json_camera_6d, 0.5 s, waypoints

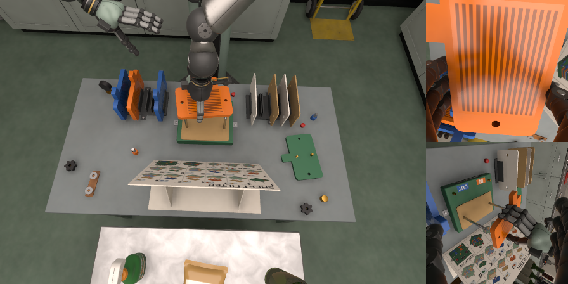R -218 -330 744, 74 36 56, 66 -28 -69, 126, tips 0 -75 145, 23 74 147, 0 74 147, -23 74 147. L -53 -139 793, -12 26 96, 12 96 -24, 105, tips 0 64 145, 23 -59 147, 0 -59 147, -23 -58 147. Base. Camera 906, 3 -37 -93
{"right": {"position": [-0.218, -0.330, 0.744], "rotation": [0.094, -0.890, 0.446, 0.663, -0.278, -0.695], "gripper": 0.126, "thumb": [0.000, -0.075, 0.145], "index": [0.023, 0.074, 0.147], "middle": [0.000, 0.074, 0.147], "ring": [-0.023, 0.074, 0.147]}, "left": {"position": [-0.053, -0.139, 0.793], "rotation": [0.985, -0.087, 0.146, 0.121, 0.963, -0.242], "gripper": 0.105, "thumb": [0.000, 0.064, 0.145], "index": [0.023, -0.059, 0.147], "middle": [0.000, -0.059, 0.147], "ring": [-0.023, -0.058, 0.147]}, "base": [0.000, 0.000, 0.000]}

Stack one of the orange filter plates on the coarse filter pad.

{"right": {"position": [-0.218, -0.330, 0.744], "rotation": [0.093, -0.892, 0.443, 0.664, -0.276, -0.694], "gripper": 0.126, "thumb": [0.000, -0.075, 0.146], "index": [0.023, 0.073, 0.147], "middle": [0.000, 0.074, 0.147], "ring": [-0.023, 0.074, 0.147]}, "left": {"position": [-0.050, -0.119, 0.812], "rotation": [0.999, 0.042, 0.010, -0.036, 0.935, -0.353], "gripper": 0.090, "thumb": [0.000, 0.047, 0.147], "index": [0.023, -0.050, 0.148], "middle": [0.000, -0.049, 0.148], "ring": [-0.023, -0.050, 0.148]}, "base": [0.000, 0.000, 0.000]}
